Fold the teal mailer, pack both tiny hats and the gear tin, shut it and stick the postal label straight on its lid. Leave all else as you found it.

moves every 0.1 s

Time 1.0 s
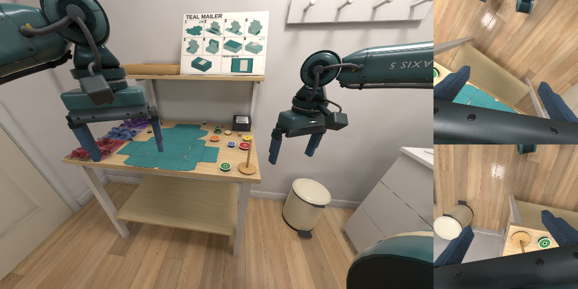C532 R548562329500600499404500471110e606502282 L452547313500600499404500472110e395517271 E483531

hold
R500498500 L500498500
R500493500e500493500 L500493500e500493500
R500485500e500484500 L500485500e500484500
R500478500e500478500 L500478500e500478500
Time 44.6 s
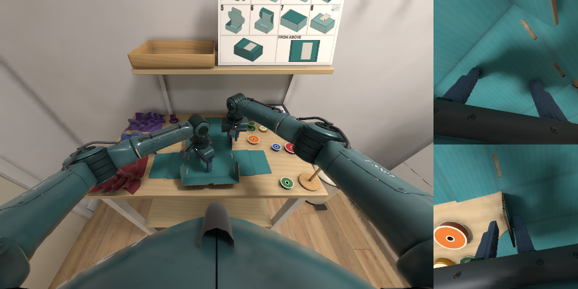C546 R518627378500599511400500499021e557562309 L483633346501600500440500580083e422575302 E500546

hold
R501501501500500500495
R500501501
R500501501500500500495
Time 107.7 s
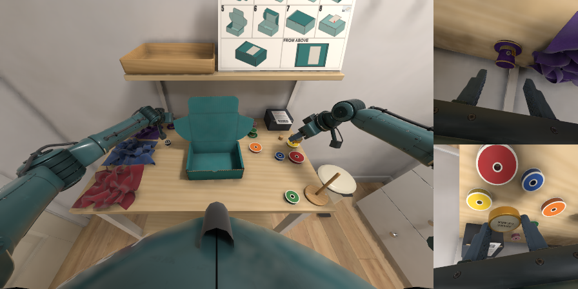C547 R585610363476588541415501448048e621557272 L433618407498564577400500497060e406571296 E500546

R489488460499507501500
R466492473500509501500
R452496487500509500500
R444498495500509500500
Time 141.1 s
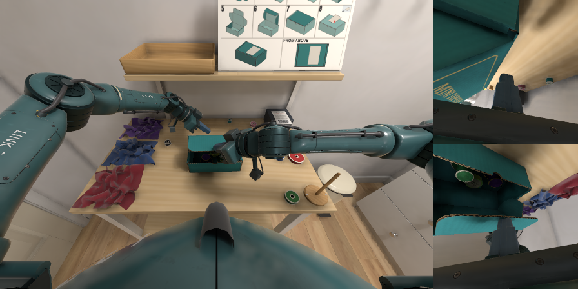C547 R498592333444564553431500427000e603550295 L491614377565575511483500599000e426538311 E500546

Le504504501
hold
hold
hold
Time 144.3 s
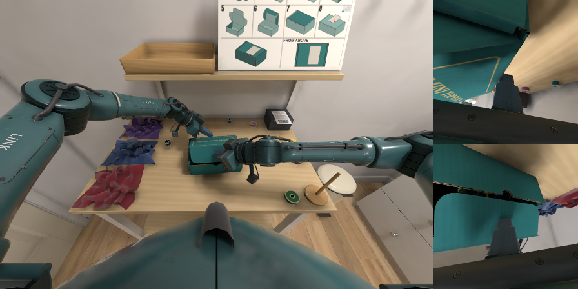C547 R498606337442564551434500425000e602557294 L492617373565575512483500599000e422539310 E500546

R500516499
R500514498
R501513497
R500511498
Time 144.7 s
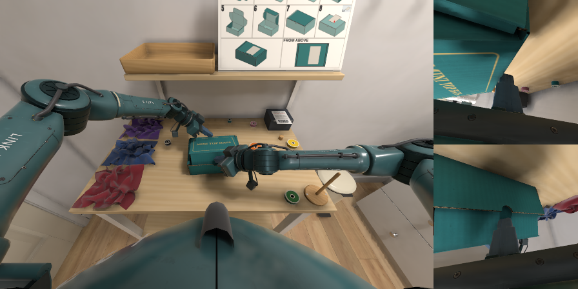C547 R498612335443564551433500425000e602561293 L492617373565575512483499599000e422539310 E500546

R500507500
hold
hold
R501501496 L499500502499499501500
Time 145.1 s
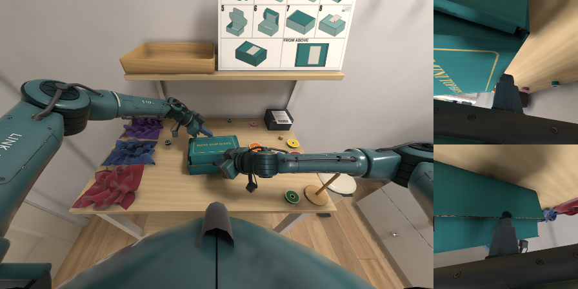C547 R498613334443564551433500425000e602562293 L492617373565575512483500599000e423539310 E500546

R501500491 L496499506499497501500
R501496486 L496495509
R502491483 L497489508
R510487482e514491492 L500482502
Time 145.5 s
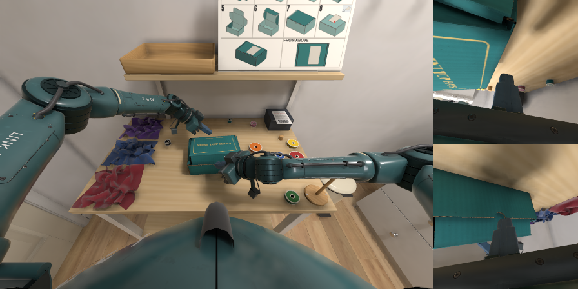C547 R499611328443564551433500426000e603563291 L491614376564575513480500598000e424538310 E500546

R520485486500500500540e520484487 L501477493e489483495
R530486499 L502475476500499500500e478473492
R534489512 L505476461500498500500
R536490519501499498500 L508479453500498500500
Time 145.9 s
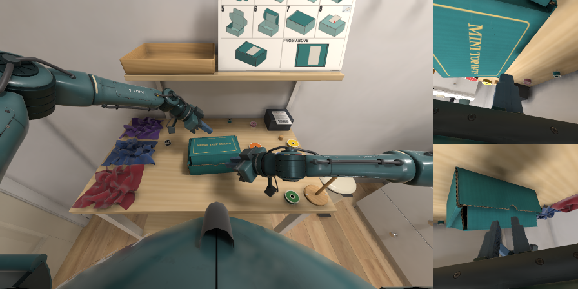C547 R512606329443564552433501426023e613556284 L492604365564575514478500598000e416528307 E500546

R537491521502499495500 L510484454500498500500
R538491522505499490500 L507503468
R539492522508498486500 L502521484
R539493522509498484500 L500528493
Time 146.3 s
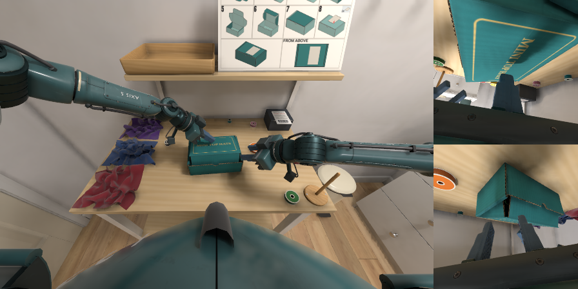C547 R528602338452567556437517425040e619547278 L494607353564575515477500597000e413520304 E500546

R539493523509498483500 L500524496
R539494523509498483500 L501520498
R538495524510498484500 L500520498
R538498526509498484500 L500516499
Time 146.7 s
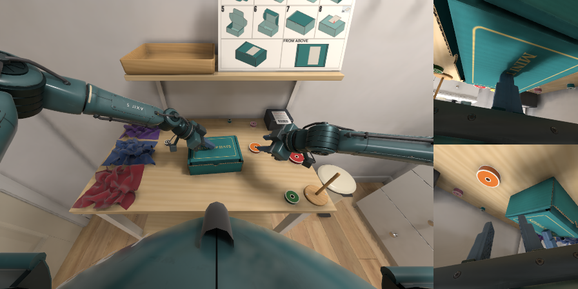C547 R544600347466569563446541426040e622542273 L495614352564575515477500597000e413526306 E500546

R536499526509498484500e503494496 L500509500
R535502527509498484500e502495499 L500497500
R535504529510498484500e501498501 L498486500
R534506529510498484500e498501504 L490470500500496500500
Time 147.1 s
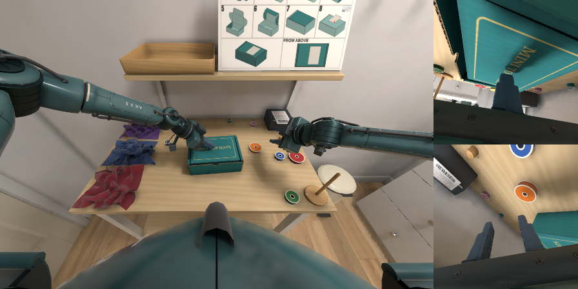C547 R558601358479567572460561432040e623540272 L494611352564575515477500597000e413525305 E500546

R533506528509498484500 L478460500500493500500
R531508529509498484500 L465465499500491499500
R531509530509498484500 L456478499500491499500
R531510530510498484500 L449492500500491499500
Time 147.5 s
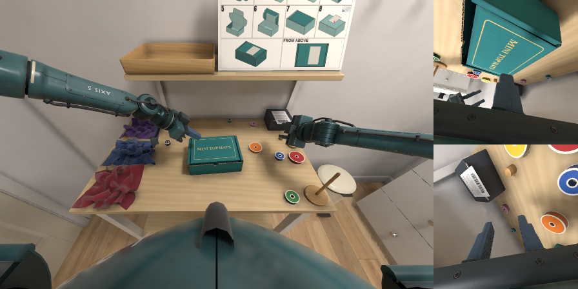C547 R572604371492560579478576439040e621542275 L479599352562575524464500593000e404513297 E500546

R531509529510498484500 L448501500500491500500
R530509529509498484500 L447506499500491500500e465507476
R528507527508498485500 L451505500500492500500e465513475
R518505517506499490500 L468504500500495500500
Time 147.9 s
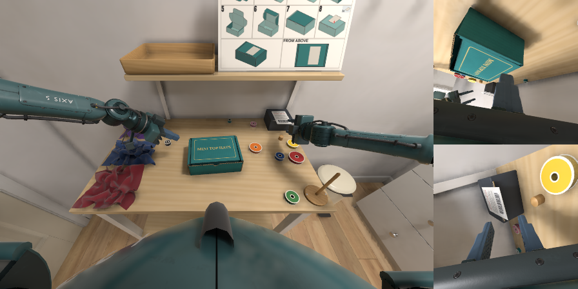C547 R584608382501551586498586449040e619545278 L458600352559574531453500588000e389516287 E500546

R507502506 L488502500
hold
hold
R501511518500500501488
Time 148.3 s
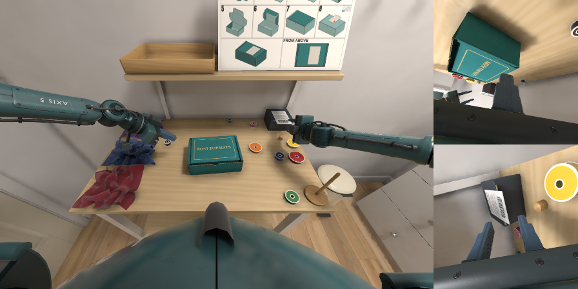C547 R585608383502550587499587450039e619547279 L457601352559574532453500588000e387517285 E500546

R503522535
R501520532500499500500 L500500501
R500508518
R500501507e493498508
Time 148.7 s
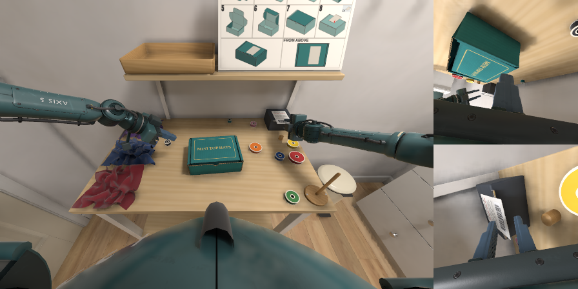C547 R586614394501550587499587450028e612551286 L457600352559574532453500588000e387517285 E500546

R500501505e495497506
Re497499504
hold
hold
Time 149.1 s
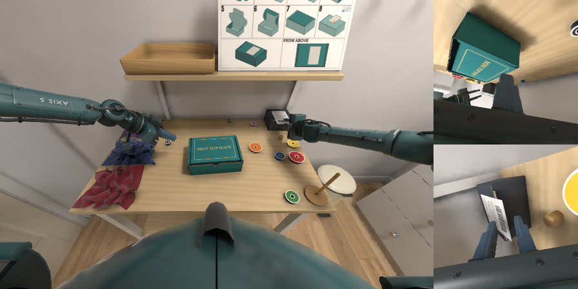C547 R586615395501550587499587450028e610550288 L457601352559574532453500588000e387517285 E500546

R499500500500500500472
hold
hold
hold
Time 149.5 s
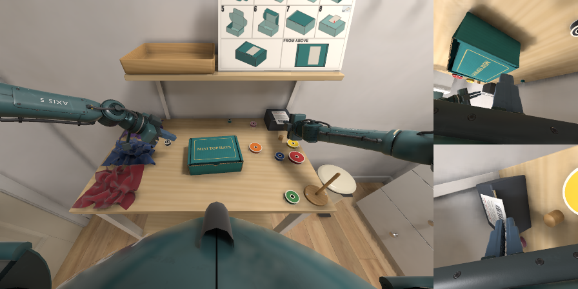C547 R586615395501550587499587450000e610550288 L457601352559574532453500588000e387517285 E500546

hold
hold
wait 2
R501495500
R501489500
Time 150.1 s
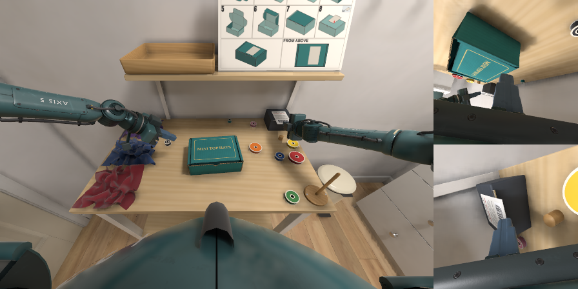C547 R586614395501550587499587450000e610550288 L457601352559574532453500588000e387517285 E500546

R501482500
R500476499
R500470498
R500465497
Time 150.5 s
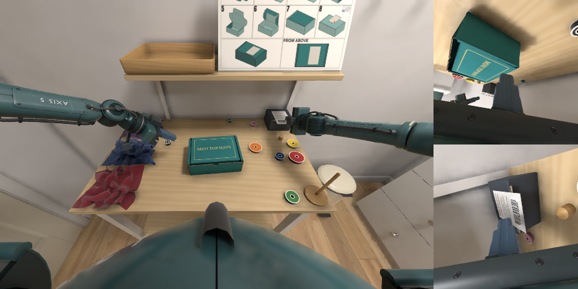C547 R586605395501550587499587450000e613544286 L457601352559574532453500588000e387517285 E500546

R499460488
R495459479
R480468473500499500500
R465482472500498500500
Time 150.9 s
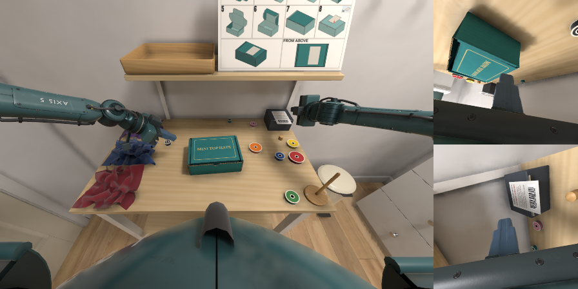C547 R582589387501550587499587450000e618535280 L457601352559574532453500588000e387517286 E500546

R455495473500498500500e499496501
R453501475500498500500
R451504477500498500500
R451506477
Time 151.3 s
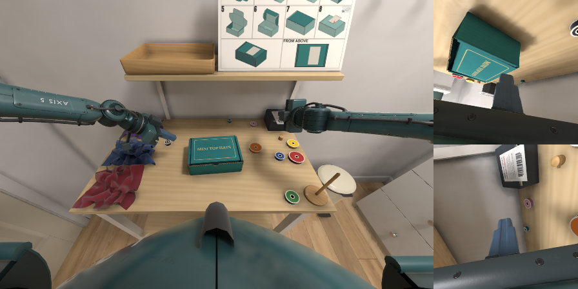C547 R563589377498550587501587450000e616535282 L457601352559574532453500588000e387517285 E500546

R451505477500498500500
R451505477e481502521
R451505477500498500500e477502523
R451505477e475502524
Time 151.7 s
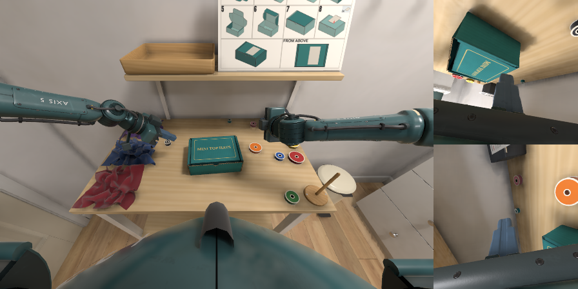C547 R543590367497550587502587450000e608536291 L457600352559574532453500588000e387517285 E500546

R452505477500498501500e471504524
R451505477
R451506476500498500500
R451506476
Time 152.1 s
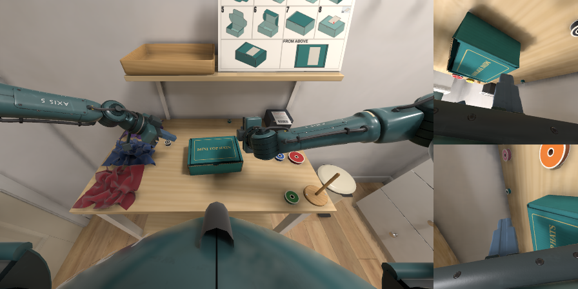C547 R522593357494550586503587450000e595539301 L457601352559574532453500588000e387517286 E500546

R452505477500498500500e458508521
R454505478e458508518
R467503484e467506512
R481502491
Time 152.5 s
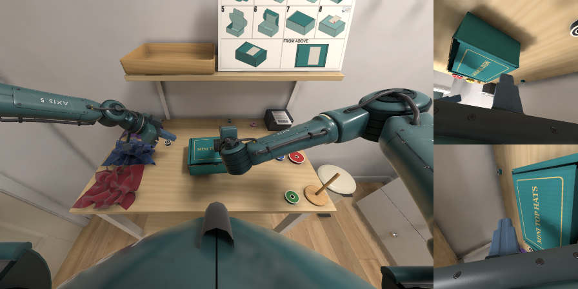C547 R505595349493550586504587450000e579542308 L457601352559574532453500588000e387517285 E500546

R491501496
R494500497
hold
hold
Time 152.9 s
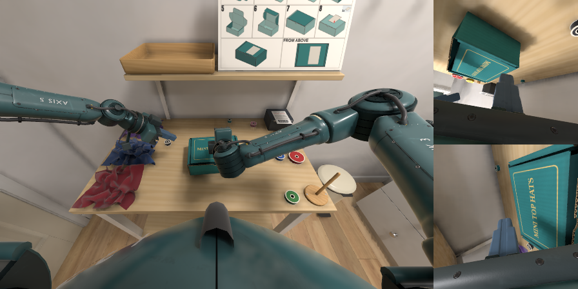C547 R502595347493550586504587450000e576543309 L457600352559574532453500588000e387517285 E500546

hold
hold
hold
R501500501
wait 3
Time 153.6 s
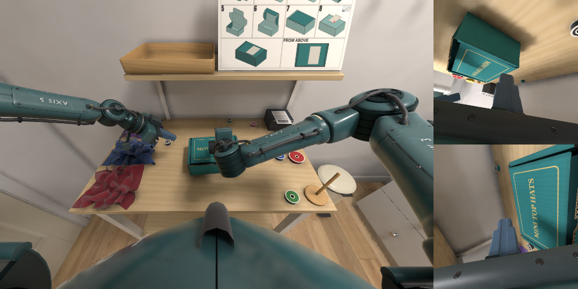C547 R502595348493550586504587450000e576543309 L457600352559574532453500588000e387517285 E500546

R520502507500500500534
R541504514500501500500
R552505517500502500500e545494482
R551505517e542492479
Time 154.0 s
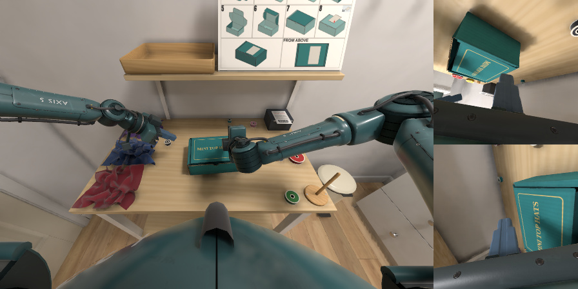C547 R515596352494550586504587450000e588542305 L457600352559574532453500588000e387517285 E500546

R550505517500501500500
R551505517500502500500
R551506517
R550505517500502500500
